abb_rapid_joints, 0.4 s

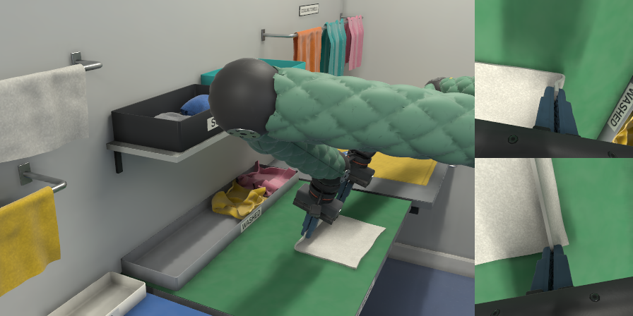R joints 69 55 -88 135 55 -79 173, 581 -159 64, 29 10 -95, 96 -3 29, 3. L joints 105 34 -128 130 59 -57 13, 598 69 61, 29 -9 -95, 95 -4 30, 3. Torso joints 651. Base. Camera 206 1148 684, 46 -82 -34, -88 -48 -1
T_ROB_R: MoveAbsJ [69.3,55.0,-88.3,134.5,54.6,-78.7,172.8], vmax, fine, tool0;
T_ROB_R: g_MoveTo 2.5;
T_ROB_L: MoveAbsJ [105.2,33.8,-127.9,130.0,59.3,-57.3,12.8], vmax, fine, tool0;
T_ROB_L: g_MoveTo 2.9;
Set_torso [651.4];
Set_base [0.0,0.0,0.0];

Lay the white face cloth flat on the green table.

T_ROB_R: MoveAbsJ [52.3,55.5,-77.4,140.7,35.0,-83.8,172.8], vmax, fine, tool0;
T_ROB_R: g_MoveTo 3.3;
T_ROB_L: MoveAbsJ [99.1,34.9,-126.7,135.7,40.5,-67.6,22.5], vmax, fine, tool0;
T_ROB_L: g_MoveTo 3.3;
Set_torso [650.3];
